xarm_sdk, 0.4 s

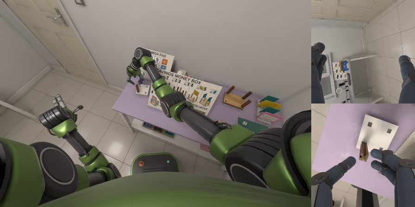R 659 99 131, 0 0 -100, 16 -99 0, 26, tips 0 -22 145, 12 21 147, -12 21 146. L 446 489 200, 72 53 -44, -36 -26 -90, 126, tips 0 75 145, 12 -74 147, -12 -74 147. Base. Head -4 61. Camera 99 -3 806, 49 -3 -87, -7 -100 0
right.set_servo_cartesian([658.9, 99.1, 131.1, -179.9, 0.2, 9.3])
right.set_gripper_position(175)
right.move_thumb(0.0, -21.8, 145.4)
right.move_index(11.5, 21.4, 146.5)
right.move_middle(-11.5, 21.2, 146.2)
left.set_servo_cartesian([446.0, 488.7, 200.3, -116.4, 0.2, -54.1])
left.set_gripper_position(850)
left.move_thumb(0.0, 75.2, 145.4)
left.move_index(11.5, -74.1, 146.5)
left.move_middle(-11.5, -74.1, 146.5)
base.move(0.0, 0.0, 0.0)
head.move(-4.0, 60.8)

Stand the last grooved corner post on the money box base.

right.set_servo_cartesian([659.3, 98.7, 102.3, -179.9, 0.2, 8.8])
right.set_gripper_position(179)
right.move_thumb(0.0, -21.7, 145.3)
right.move_index(11.5, 22.1, 146.4)
right.move_middle(-11.5, 21.6, 146.2)
base.move(0.0, -0.1, 0.0)
